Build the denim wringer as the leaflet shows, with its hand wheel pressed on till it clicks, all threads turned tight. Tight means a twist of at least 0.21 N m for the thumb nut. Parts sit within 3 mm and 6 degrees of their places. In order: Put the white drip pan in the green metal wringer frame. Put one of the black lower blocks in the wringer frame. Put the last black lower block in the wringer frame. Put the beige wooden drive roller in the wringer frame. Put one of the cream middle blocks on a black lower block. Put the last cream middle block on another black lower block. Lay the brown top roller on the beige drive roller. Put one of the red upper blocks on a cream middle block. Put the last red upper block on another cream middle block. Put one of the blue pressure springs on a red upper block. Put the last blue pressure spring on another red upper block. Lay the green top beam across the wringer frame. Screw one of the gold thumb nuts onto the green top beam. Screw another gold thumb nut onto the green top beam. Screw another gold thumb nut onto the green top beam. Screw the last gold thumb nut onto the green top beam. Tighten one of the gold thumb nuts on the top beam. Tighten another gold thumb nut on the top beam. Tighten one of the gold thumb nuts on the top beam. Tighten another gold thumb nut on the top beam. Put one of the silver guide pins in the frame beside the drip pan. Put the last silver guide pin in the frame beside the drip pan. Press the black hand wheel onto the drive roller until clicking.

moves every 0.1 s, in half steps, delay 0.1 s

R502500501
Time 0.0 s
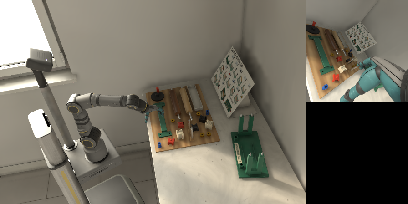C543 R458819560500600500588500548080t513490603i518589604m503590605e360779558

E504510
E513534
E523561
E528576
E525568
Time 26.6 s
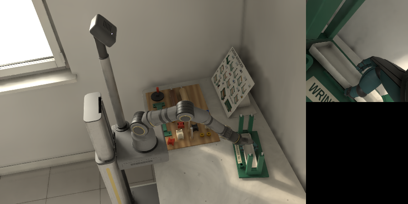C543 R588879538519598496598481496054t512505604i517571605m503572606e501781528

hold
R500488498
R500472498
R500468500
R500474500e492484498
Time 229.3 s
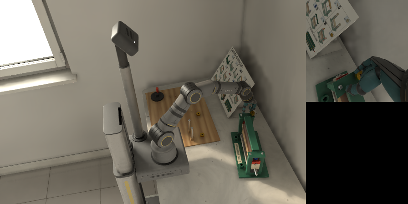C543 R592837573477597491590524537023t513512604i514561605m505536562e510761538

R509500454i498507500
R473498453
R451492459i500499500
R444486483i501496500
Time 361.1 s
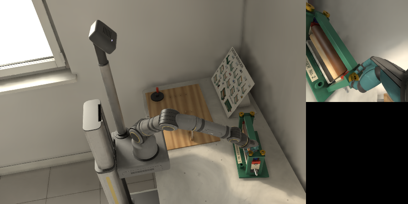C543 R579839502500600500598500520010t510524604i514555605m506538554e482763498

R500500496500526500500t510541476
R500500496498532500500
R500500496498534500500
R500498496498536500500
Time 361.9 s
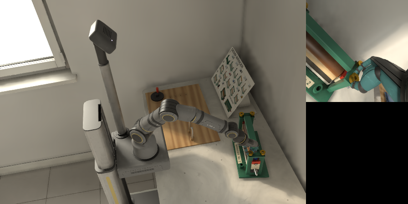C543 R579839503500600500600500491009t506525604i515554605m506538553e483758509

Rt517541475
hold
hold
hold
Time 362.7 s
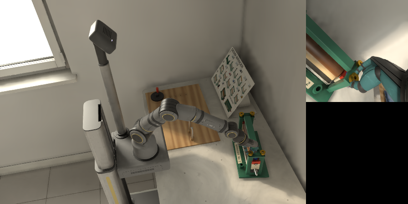C543 R579839502500600500599500489010t509524604i514555605m506538553e483758510

R500500502500490500500
hold
hold
hold
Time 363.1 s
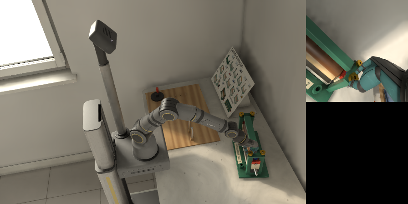C543 R579839502500600500599500490010t512524604i513555605m506538553e483758510

R498498496500506500500
R498498494500510500500
R498498494500512500500
R498498494500514500500
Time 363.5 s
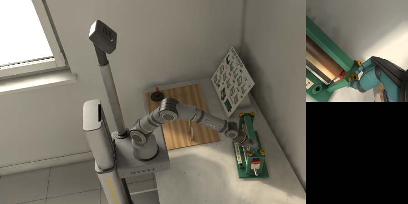C543 R579839502500600500599500489010t512524604i513555605m506538553e483758510

hold
hold
hold
hold
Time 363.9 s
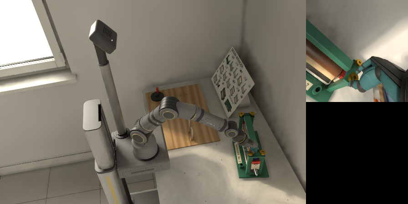C543 R579839502500600501599500484010t513524604i513555605m506538553e483758512

R498496496t510534484i506470486
Rt504512497i502489497
R498494496t500499500i500501500
R498492496t500499500
R500490496t500498500i499501500
R500484498t500498500i500501500
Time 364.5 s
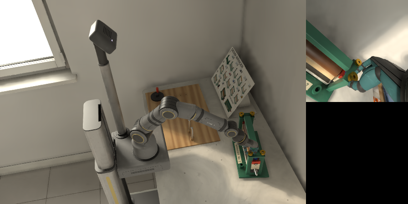C543 R579839502500600501599500483013t513522605i513558605m506538553e483757512

R500472500t500494499i500504499m500500501
R500462500t500489499i500511499m500499504
R504462500500492500500t500491500i500510500m500498506
R512468498500480500500t500495500i500505500m500499506
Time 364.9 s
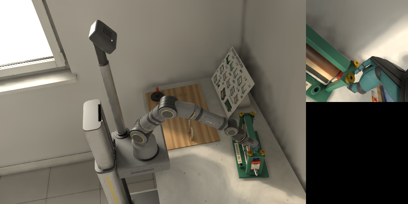C543 R579836501500600500599500483018t513518604i513560605m506538553e481756513

R526474499500464500500i500499500m500500505
R538476499500448500500i500498500m500500504
R550480502500436500500
R554486504500426500500
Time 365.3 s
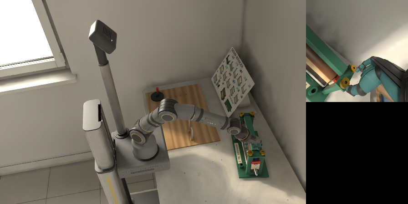C543 R582831501500600500600500499027t513512604i513567605m506537561e482759508

R554498502500422498500
R548508499500422498500
R536520495500430498500
R526526493500440498500
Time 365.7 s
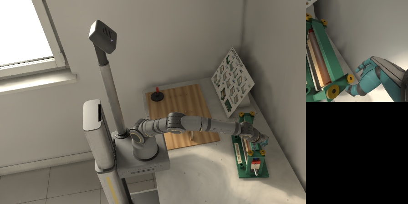C543 R590829502500600500592500539027t513512604i513566605m506536562e490772498

R516526492500456498500
R510522494500470498500
R504514496500484500500
hold
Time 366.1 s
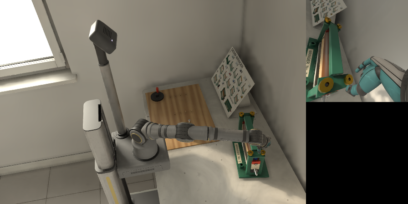C543 R594833501501600500577499564027t513511604i513566605m506536562e499787498

hold
hold
hold
R500508502t500503500i500497500
R500518502t500505500i500495500
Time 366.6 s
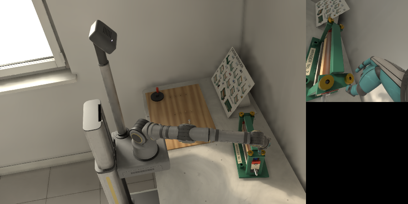C543 R594834501500600500575500566027t513511604i513566605m506536562e500790499

R500526504
R500526502t500504500i500496500
R498518502t500504500i500496500
Ri500496500
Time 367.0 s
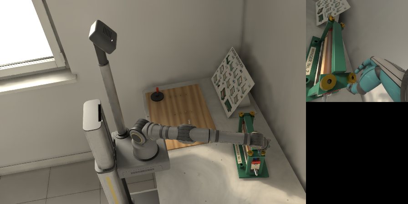C543 R594838501500600500575500566020t513516604i513561605m506536562e500790498

R500502500t500503500i500496500
Rt500503500i500496500
R500500500t500503500i500501500
Rt500504500
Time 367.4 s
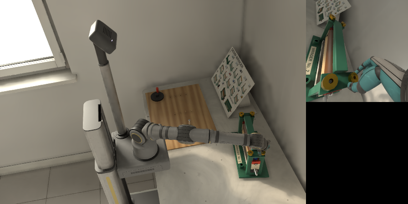C543 R594839501500600500575500566015t513520604i513558605m506536562e500790498

hold
Rt500501500
Rt501514496i502484496m500500499
Rt503529487i505469487m500500497
R500500500500510500500t505540478i507461478
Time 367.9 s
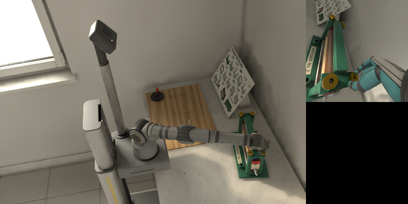C543 R594839501500600500575500566011t513523604i513557605m506536562e500790498

R500498500500520500500i507463478m500500497
R500498500500522500500t506539478i507462477m500500497
hold
Rm500500497
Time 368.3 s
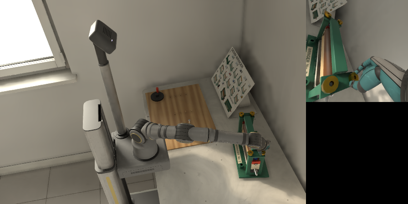C543 R594839501500600500581500559009t511524604i514556605m506536558e498786497

hold
hold
R500500500500508500500t509539477m500500498
R502500500500518500500
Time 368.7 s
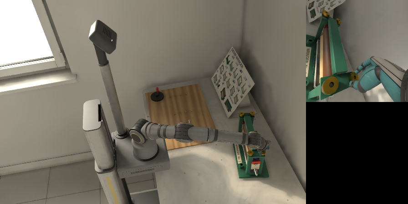C543 R594839501500600500581500558009t511525604i514556605m506536556e497785497

R502500500500524500500
R502498500500528500500m500501499
R502498500500528500500
R502498498500530500500
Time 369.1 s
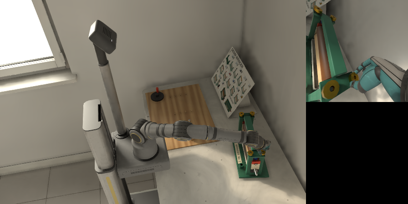C543 R594839501500600500588500547009t509525604i515556605m506537554e496782497

R502498498498530500500
R502498498498528500500t513539477m500501499
hold
R502498496500512498500
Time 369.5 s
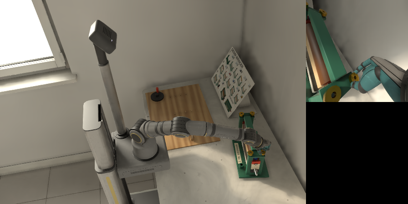C543 R594839502500600500594500535009t507525603i515555605m506538553e494777499

Rt515539477
hold
Rt516539477i506463478
hold
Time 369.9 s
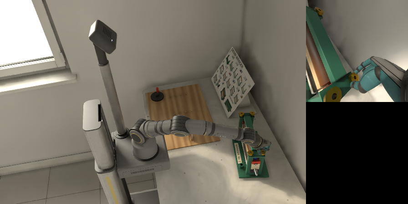C543 R594839502501600500595499530009t508525604i515555605m506538552e493776499

R502498498500504500500
R500498498500510500500
R500498498500516500500
R500498498500518500500
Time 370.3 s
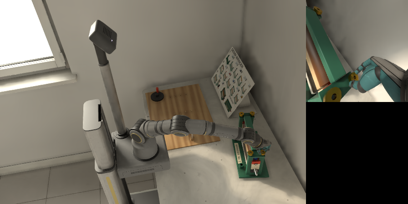C543 R594839501501600500596499528010t511524604i514555605m506538552e493775499

R500498498500518500500
R500498498500514500500
R500498498498512500500t513540476i508464479
R500498498498510500500
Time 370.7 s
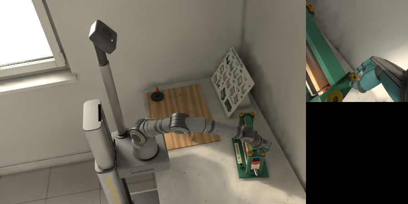C543 R594839501501600500598499520010t511524604i514556605m506538552e493773501

R500498498500508500500
R500498496500508500500
R500500500500498500500
hold
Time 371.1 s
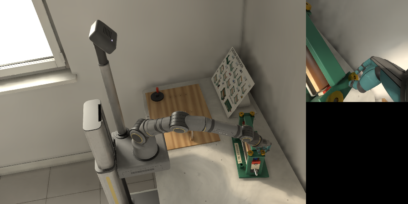C543 R594839501501600500599500517010t513524604i513555605m506538552e493772502

hold
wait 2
R500498500t508527489i505476491
R500496500t501505499i500496499
R500494500t500499500i500501500
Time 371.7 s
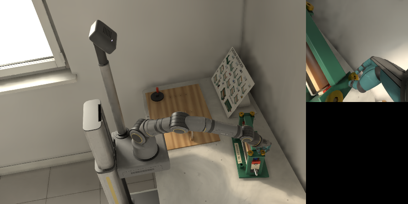C543 R594839501501600499598500519011t513524604i512556605m506538552e493773502

R500494498t500499500i500501500
R500490498t501499500i500501500
R500486500t501498500i500502500
R500476500t501491500i500507500m500499503
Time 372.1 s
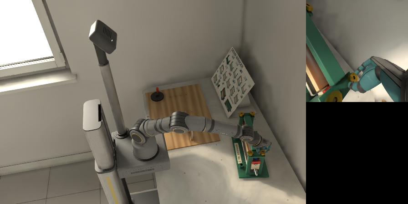C543 R594838501501600499598500519015t512521604i512559605m506538552e493773502

R500466504t501489500i501511500m500499505
R501460518t500492500i500508500
R503460542500498500500t500497500i501502500m500500505
R500464578500496500500i500499500m500500505
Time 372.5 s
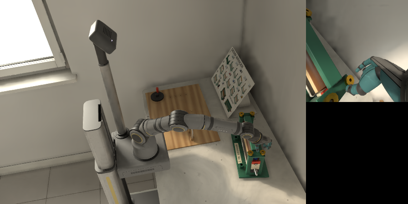C543 R594833503501600499598499519028t513512605i513568605m506537557e492771503

R493472612500494500500
R480480635502492502500
R468486647502492502500m500500501
R455492651502490502500
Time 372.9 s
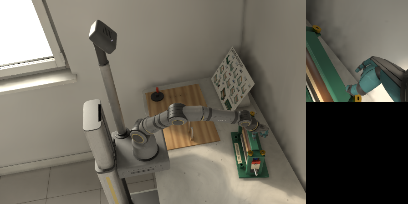C543 R593829520501600500598500522028t513512605i513567605m506537561e491767510

R445498648500490500500
R444504640500492500500
R446510628500492500500
R461516603
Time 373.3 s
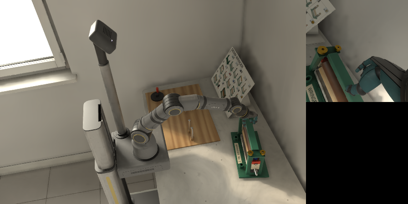C543 R585828544500600500596500526028t513512605i513567605m506537562e487760519

R474518577
R487514546502498502500
hold
hold
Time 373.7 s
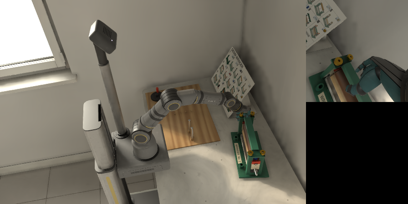C543 R580831556500600500596500528028t513512605i513567605m506537562e485758525

hold
hold
B501501500
B508506500
R502500500 B520514499
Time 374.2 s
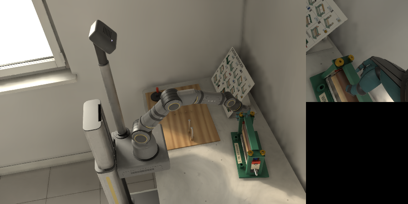C543 R580831556500600500596500529028t513512605i513567605m506537562e485758526

B533523499
B539527499
B537526499
B526519499
